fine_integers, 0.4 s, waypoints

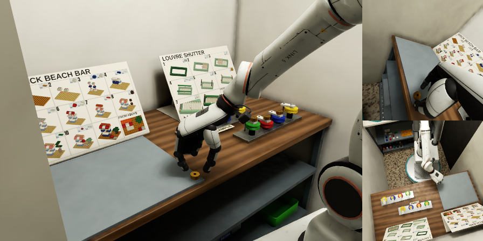R 443 124 873, 1 0 -100, 58 81 0, 22, tips 22 36 176, 22 97 178, 9 62 106, -14 57 94, -30 55 85. Base. Camera -155 471 1330, 81 -41 -41, -45 -89 -1
44327,12441,87260,9621,29809,27,2244,2151,3559,17620,2160,9665,17817,885,6202,10571,-1393,5689,9373,-3033,5534,8484,0,0,0

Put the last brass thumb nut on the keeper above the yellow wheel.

44395,12740,85192,9629,29796,42,2229,2163,3542,17621,2131,9703,17815,839,6233,10522,-1411,5674,9334,-3004,5543,8490,-8,-15,-1
